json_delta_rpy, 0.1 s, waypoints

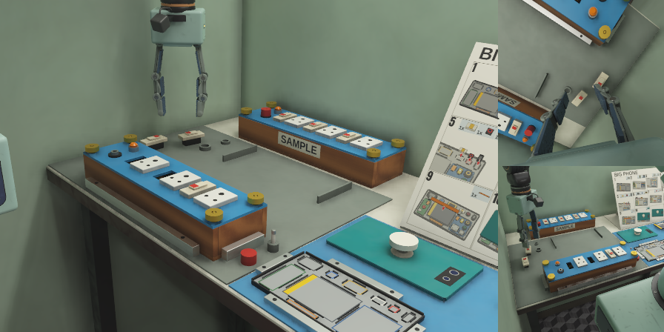R 542 225 899, -1 -1 -100, -72 69 0, 62. Base. Camera -69 -619 1200, 64 67 -38, 73 -68 2

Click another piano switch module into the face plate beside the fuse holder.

{"arm": {"position": {"x": 15.8, "y": 7.7, "z": -5.2}, "rotation": {"roll": 0.1, "pitch": -0.1, "yaw": 15.1}}, "base": {"forward": 0.3, "left": -0.3, "turn_left": 0.0}}
